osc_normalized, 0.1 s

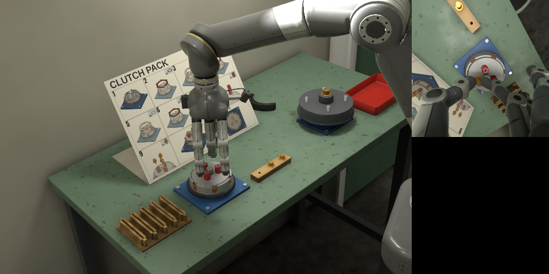R 613 74 123, -4 4 -100, -45 89 5, 7, tips 0 -20 175, 30 95 176, 0 10 178, -30 94 176. Base. Camera 56 1055 897, 42 -72 -55, -88 -46 -7

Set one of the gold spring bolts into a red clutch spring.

[0.038, 0.031, -0.023, 0.014, 0.005, 0.221, 1.00, 0.000, 0.000, 0.000, 0.000, 0.000, 0.000, 0.000, 0.000, 0.000, 0.000, 0.000, 0.000, 0.000, 0.000, 0.000]
